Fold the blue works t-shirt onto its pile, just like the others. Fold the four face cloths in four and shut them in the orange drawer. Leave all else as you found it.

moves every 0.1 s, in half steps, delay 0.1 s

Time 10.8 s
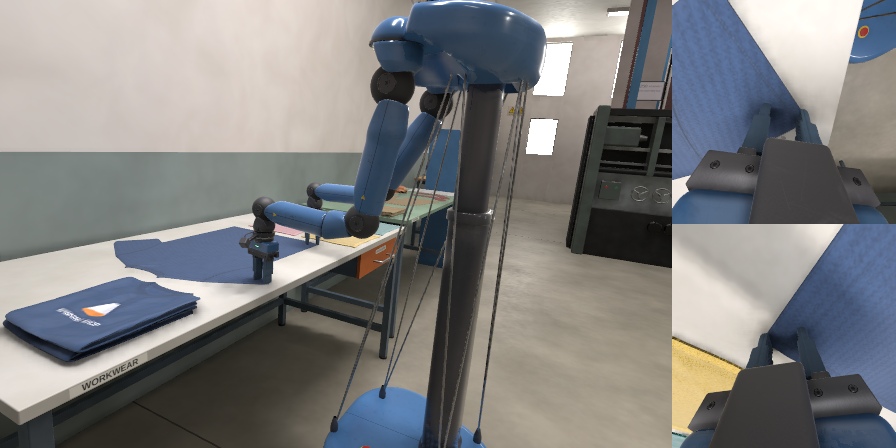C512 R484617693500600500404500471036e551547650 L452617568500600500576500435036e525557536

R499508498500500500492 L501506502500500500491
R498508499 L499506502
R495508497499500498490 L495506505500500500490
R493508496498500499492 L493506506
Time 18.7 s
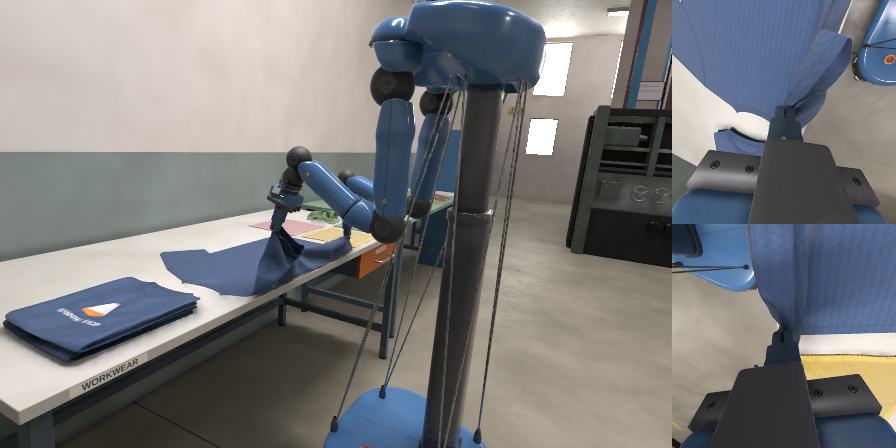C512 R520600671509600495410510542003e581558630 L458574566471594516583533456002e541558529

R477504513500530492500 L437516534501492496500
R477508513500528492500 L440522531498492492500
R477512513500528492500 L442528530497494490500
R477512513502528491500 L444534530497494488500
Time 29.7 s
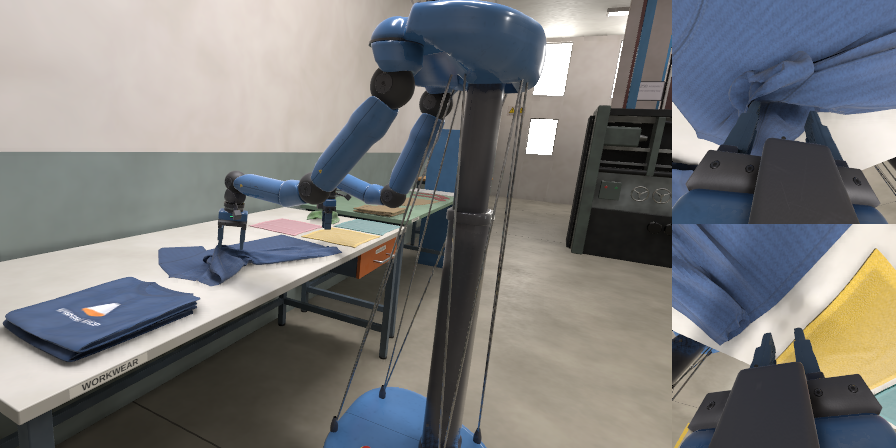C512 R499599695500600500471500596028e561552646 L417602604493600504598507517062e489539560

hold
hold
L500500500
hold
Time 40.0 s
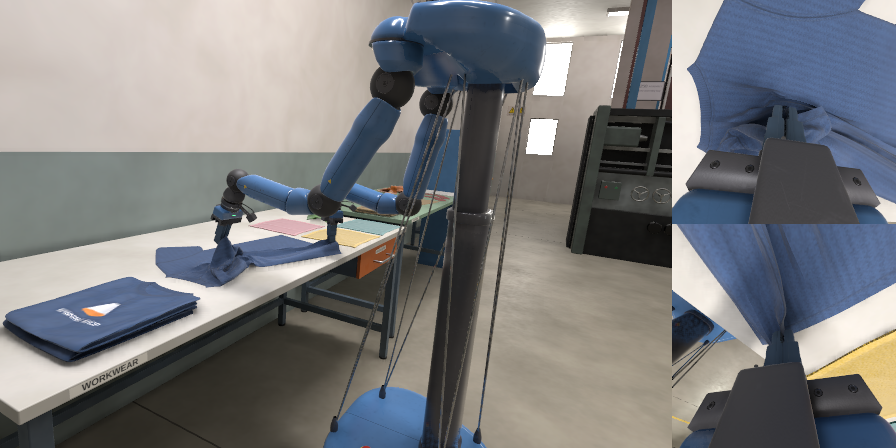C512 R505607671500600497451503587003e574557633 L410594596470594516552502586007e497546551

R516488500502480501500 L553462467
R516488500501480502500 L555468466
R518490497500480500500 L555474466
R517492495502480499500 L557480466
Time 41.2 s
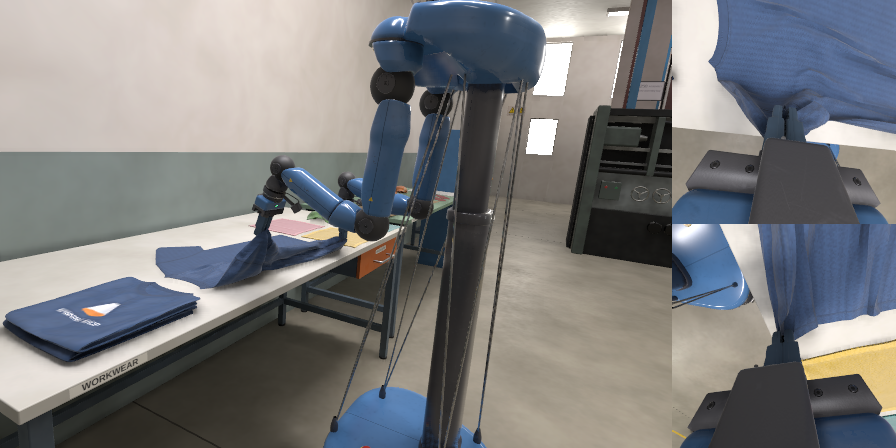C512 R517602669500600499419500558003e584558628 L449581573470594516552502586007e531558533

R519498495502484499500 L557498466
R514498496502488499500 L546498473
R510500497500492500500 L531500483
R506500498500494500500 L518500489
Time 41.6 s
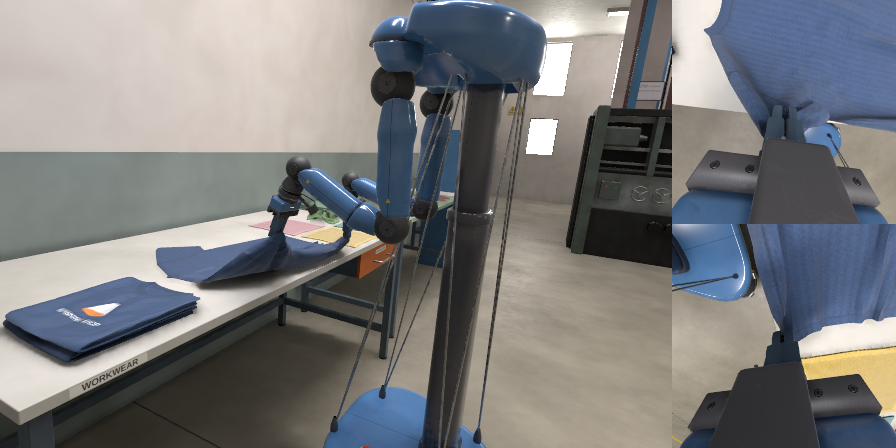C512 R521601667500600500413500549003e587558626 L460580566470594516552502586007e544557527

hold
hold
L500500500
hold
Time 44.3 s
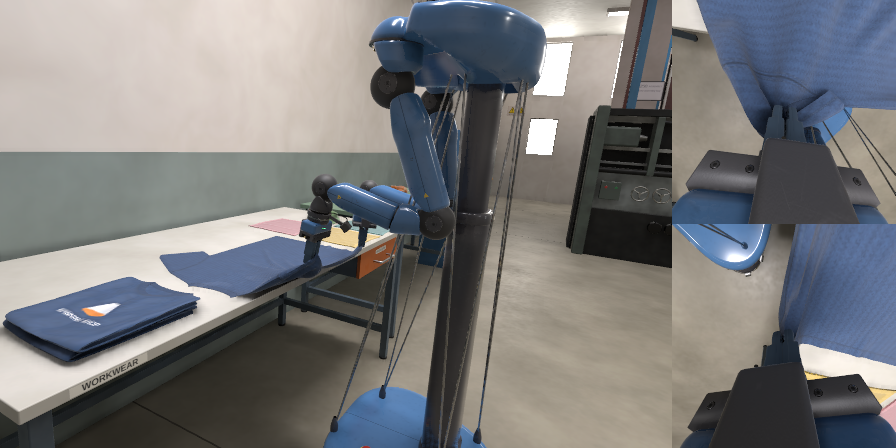C512 R536608662494600503400495495003e604555614 L490595549487599507552501585007e572550518

R513510494502480501500 L530520481495500491500
R508506498502490499500 L520512488496500495500
R504502499502496499500 L509506495497500497500
hold
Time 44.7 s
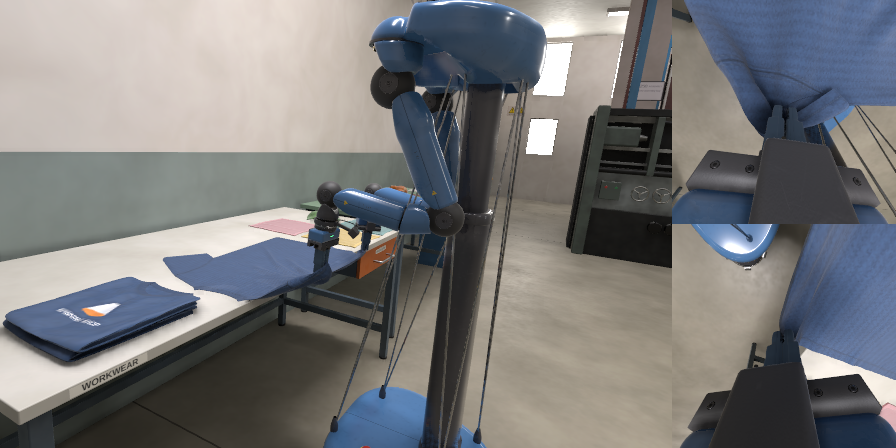C512 R539610661493600504402493481003e607554611 L497600544493600503552500585007e577547517

R500500500
hold
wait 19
L500498500
R500496500500502500500 L498496501
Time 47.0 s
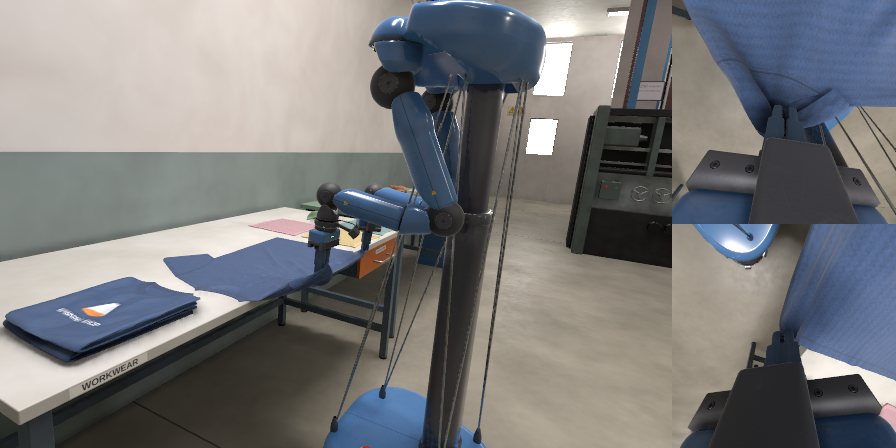C512 R539611661493600504402494480003e608554611 L497600544494600503552501585007e576548517

R498494501500506500500 L492490502501500502500
R494488502498512501500 L485482506503500503500
R491482505498520499500 L478476510504500505500
R487478506497528497500 L467470515504500505500
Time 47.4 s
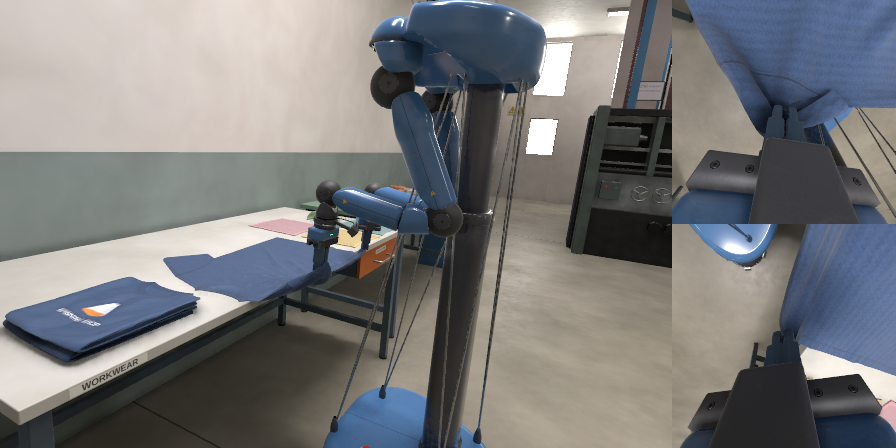C512 R539609661493600504401493485003e607554611 L496598545493600504552500585007e575548518

R481476507495532497500 L460468519504500507500
R478476510495534497500 L452470523504500507500
R474476511497536497500 L449474524502500508500
R472480512497538497500 L447480525502500508500
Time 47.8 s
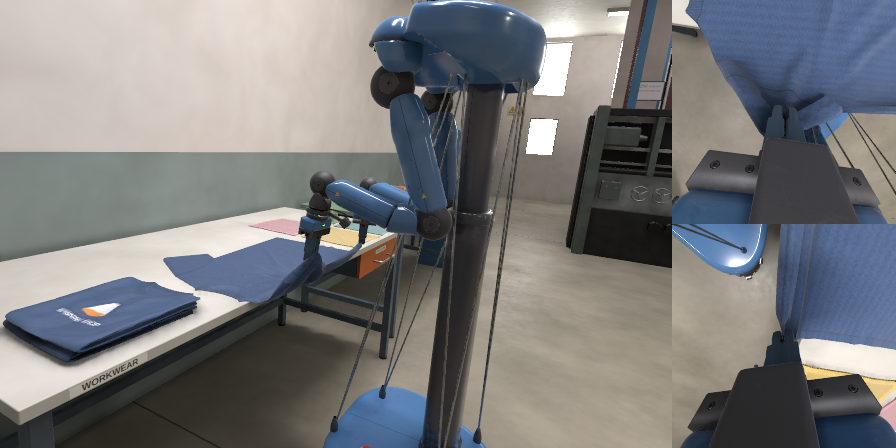C512 R535604662495600502400495509003e602556615 L487591549488599507552500585007e568552520

R471486514497538497500 L447486525504500507500
R469490515496536495500 L447494525504500505500
R467492515496536495500 L447500525503500503500
R465498516497536497500 L447506527501500504500
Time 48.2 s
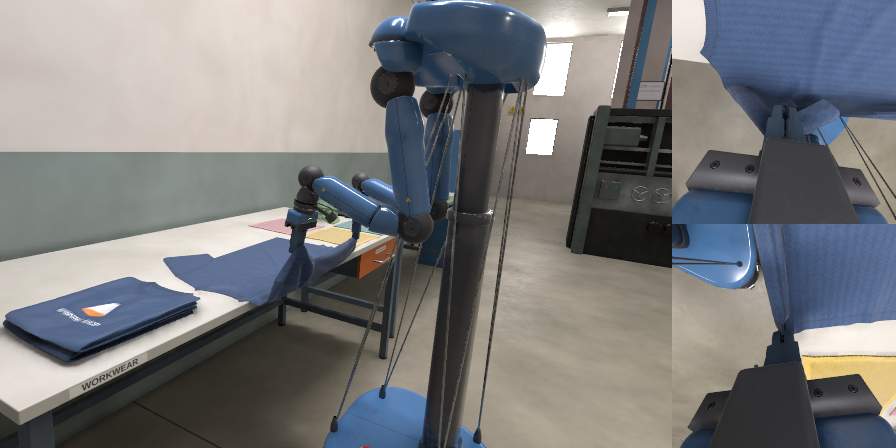C512 R528601665499600501407499536003e594557621 L476588555483598509552501585007e557555523

R467502515497534497500 L447512527501500504500
R467508515498534494500 L449518524503500503500
R469512515498534494500 L452524521503500503500
R471516514498534494500 L456530520501500504500
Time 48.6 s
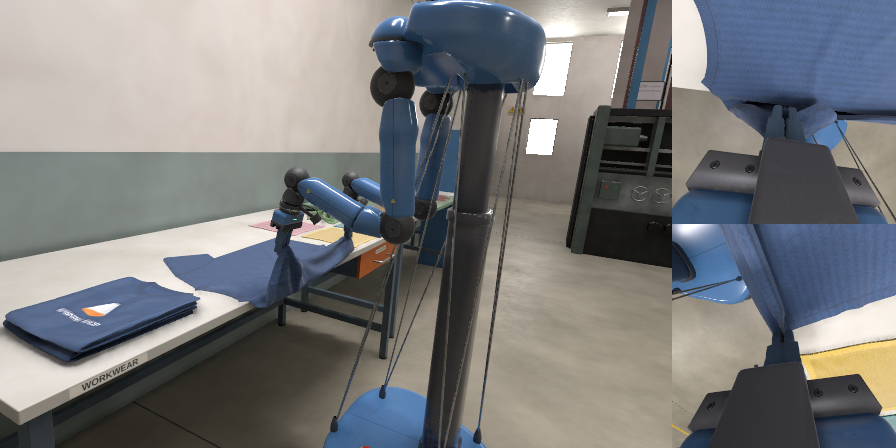C512 R521601669503600498420503560003e585558627 L464591561481598510552501585007e546557527

R472520512498534494500 L458536520501500504500
R476524511500534494500 L463542516
R478528510500532494500 L467544515501500504500
R481530507500530494500 L474546511
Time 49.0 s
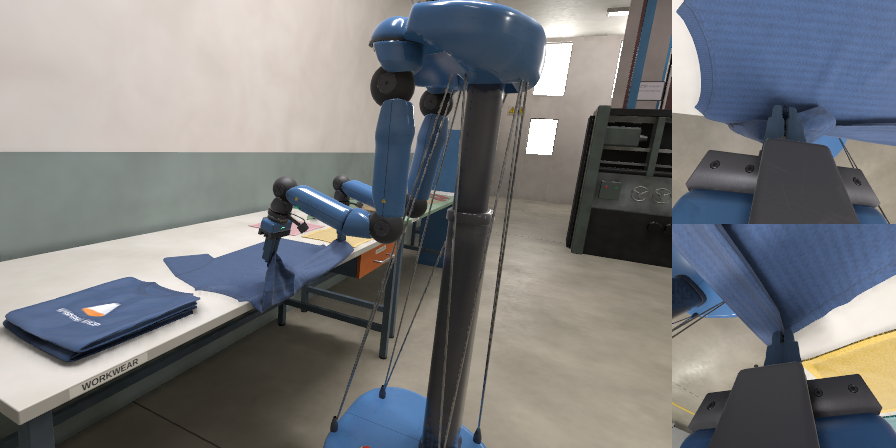C512 R515606672507600496438507578003e578557632 L455599565479597511552501585007e540558529

R485530506500530494500 L479548508
R489526505500526494500 L485542506502500501500
R494520502501520496500 L491532505
R498514501499512498500 L496522501
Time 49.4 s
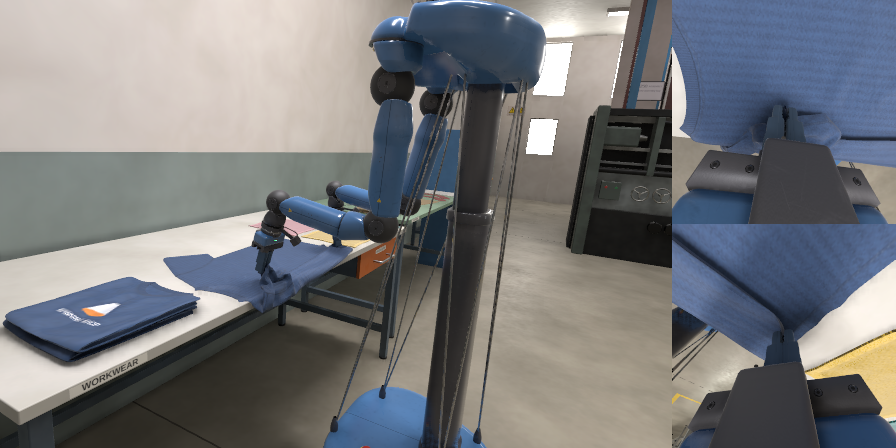C512 R511613673511599494457510590003e573556635 L450609567478597512552501585007e537558530

R500508500499508498500 L498514501
R500504500
hold
L500500500
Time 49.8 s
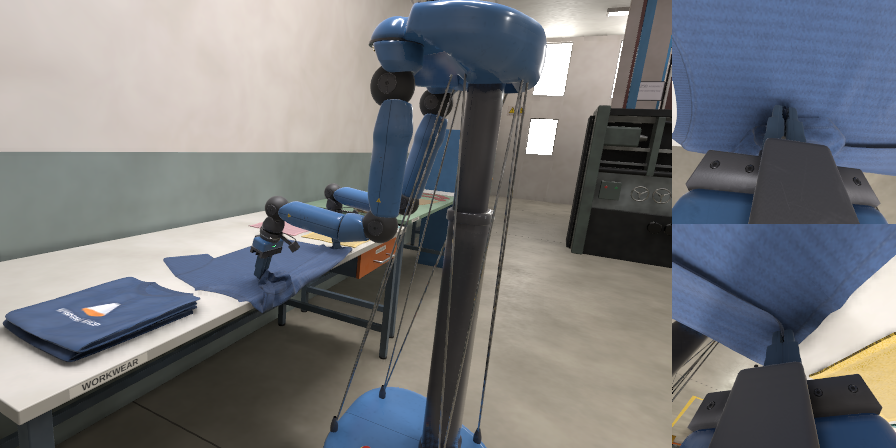C512 R511615673513599493464511593003e572556635 L449613567477597512552501585007e536558531

hold
hold
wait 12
R496500501 L490498503
R493500504 L481498507
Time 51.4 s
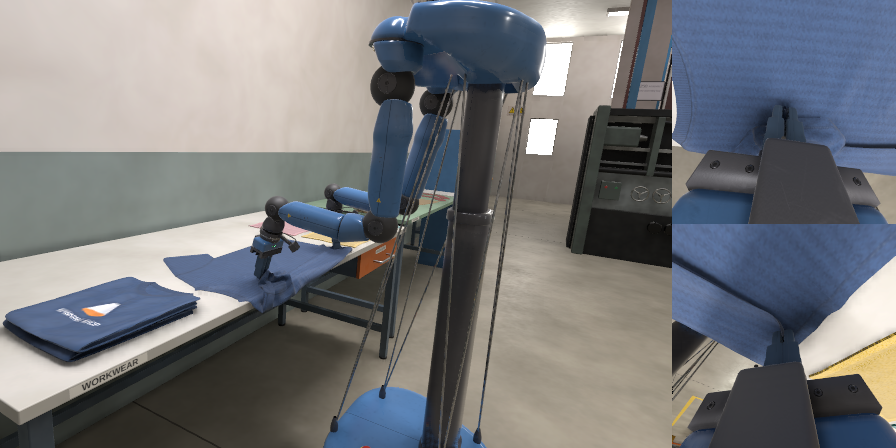C512 R511615673513599493464511593003e572556635 L449613568477597512552501585007e537558531

R491500507 L476500511
R491500507 L472500512
R491498505 L470498512
R491498505 L470496512
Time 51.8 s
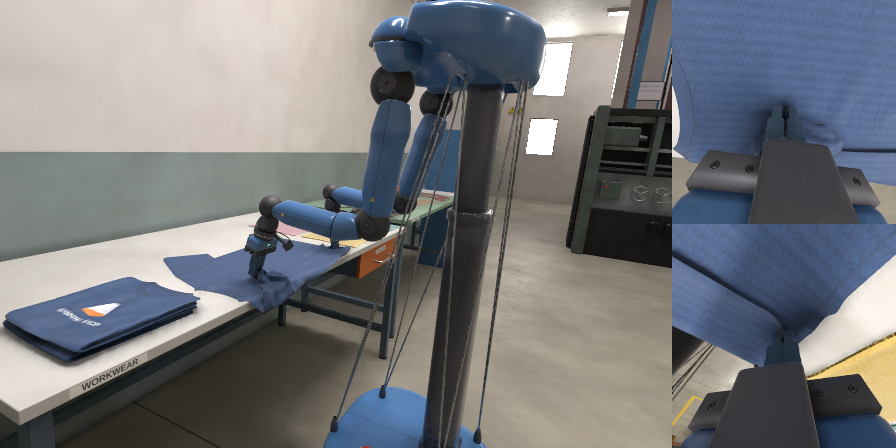C512 R509615675513599493464511593003e570556636 L443613570477597512552501585007e532558533

R491500505 L474498511
R493500504 L480498510
L489498505
hold
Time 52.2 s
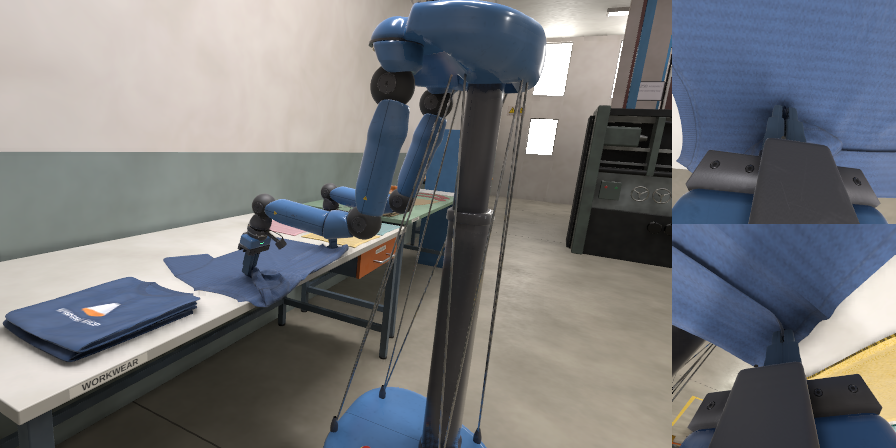C512 R507615675513599493464511593003e568555638 L438612572477597512552501585007e526557535

hold
hold
hold
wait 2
R500500500500500500513 L500500500500500500515
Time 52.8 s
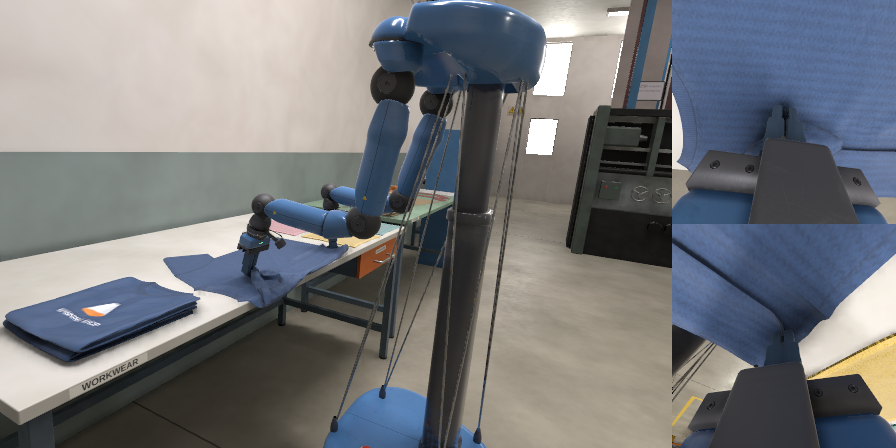C512 R507615675513599493464511593003e568555638 L438612572477597512552501585007e525557535

hold
hold
hold
hold
hold
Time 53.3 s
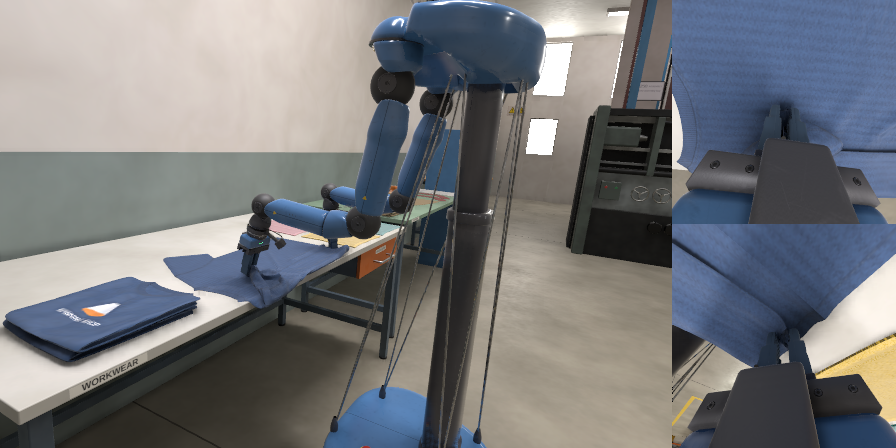C512 R507615675513599493464511592016e568555638 L438612572477597512552501585020e525557535

R500498500500500500514 L500500500500500500523
hold
R500500500
hold
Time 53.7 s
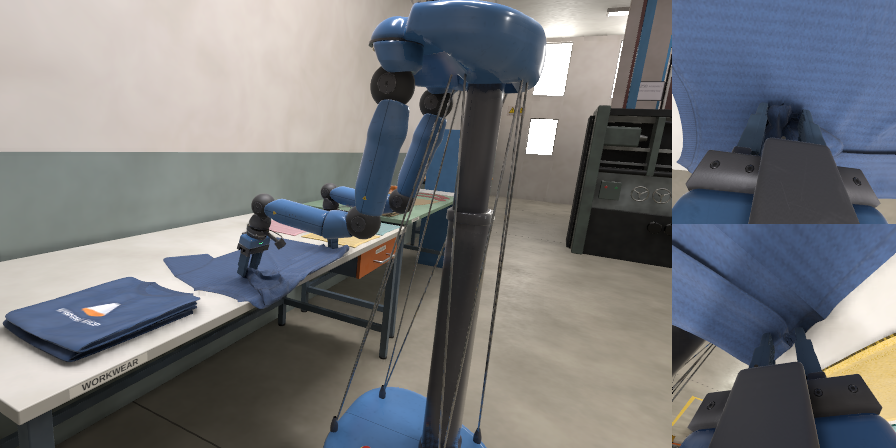C512 R507615675513599493464511593030e568555638 L438613572477597512552501585045e525557535

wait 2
L500498500
R499500504501500504500 L498494501
R496500509504500505500 L495488504
R495500514504500507500 L493482504
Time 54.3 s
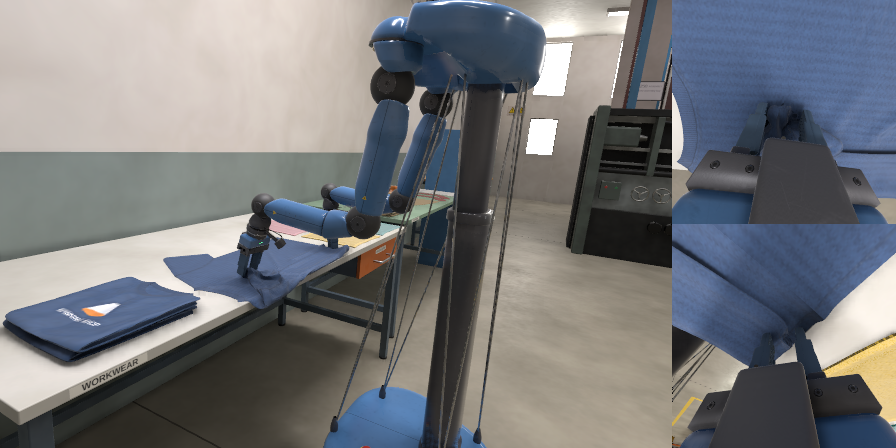C512 R507615676512599494464510593030e568555637 L438612572477597512552501585045e525557535

R493500519505500509500 L493480504
R492500523505500509500 L493478504
R490500525505500509500 L493476504
R488500526505500509500 L493476504
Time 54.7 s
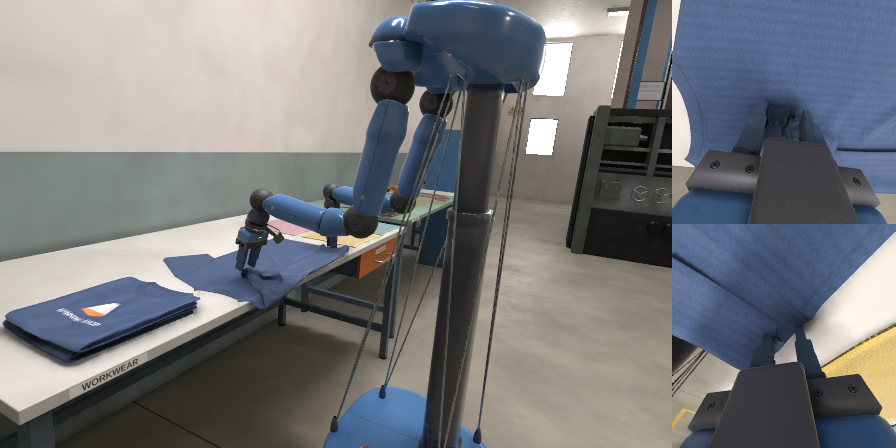C512 R506615680506600497463505593030e569555638 L436608573477597512552501585045e523557536

R488498526504500507500 L495476504
R488494526 L497476503
R489486522502500501500 L494474502
R490472517 L494474502
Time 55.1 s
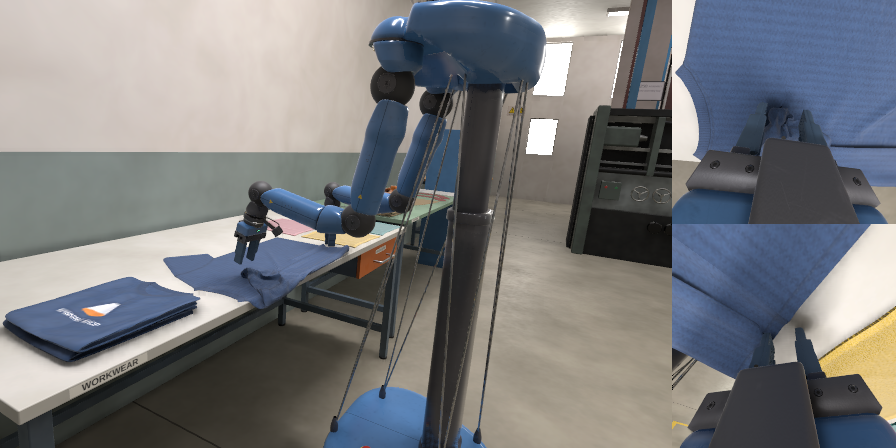C512 R503615686501600499463501593030e568555640 L435603574477597512552501585045e522556537

R489460513 L494474502
R490452509 L497474503
R491450505 L498474501
R491454505 L500478500
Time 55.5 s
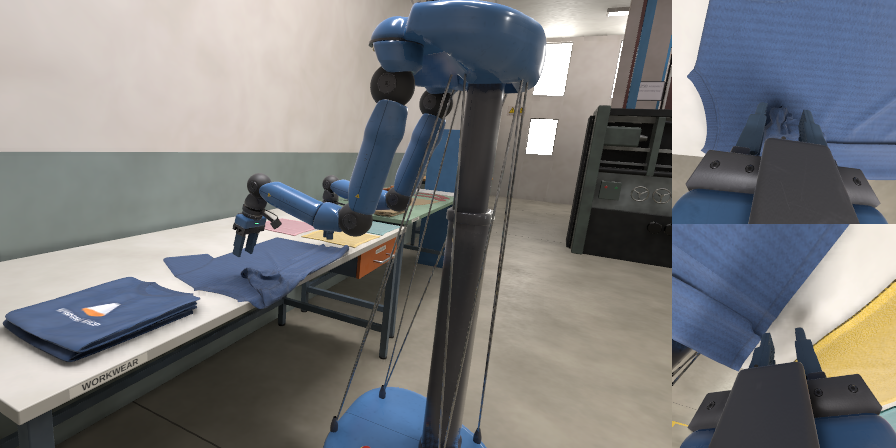C512 R501607689500600500463500593030e565554642 L434597575477597512552501585045e520556537

R493462504 L498480501
R496480501
hold
hold
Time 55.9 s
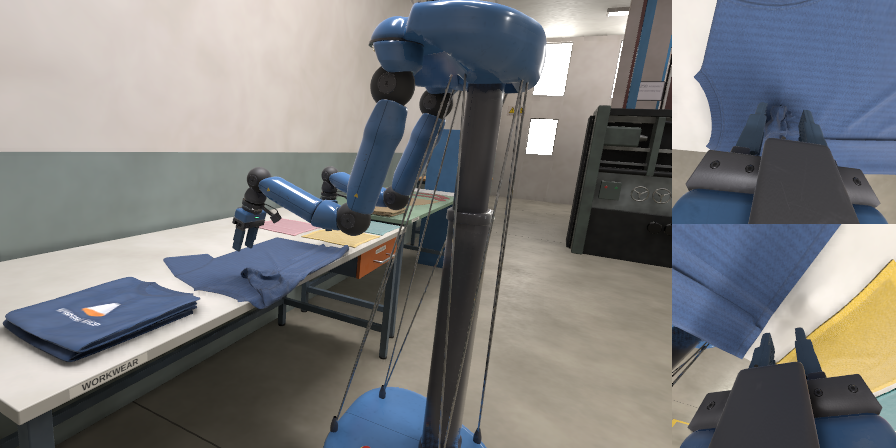C512 R499599689500600500463500593030e563553643 L433593575477597512552501585045e518556538

hold
hold
B503500500
B509500500
B515500500
